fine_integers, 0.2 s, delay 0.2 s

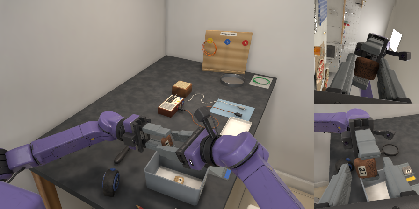R 474 -219 222, 36 84 -40, 93 -33 15, 52. L 486 -204 219, -23 -96 18, 4 17 98, 38. Camera -11 -361 655, 80 29 -53, 34 -94 0
47413,-21908,22189,-17805,-13921,-13049,5200,48571,-20432,21901,13869,-1697,-1984,3778

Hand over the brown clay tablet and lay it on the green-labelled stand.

47433,-21880,22158,-17806,-13923,-13049,0,48578,-20423,21904,13868,-1695,-1984,6
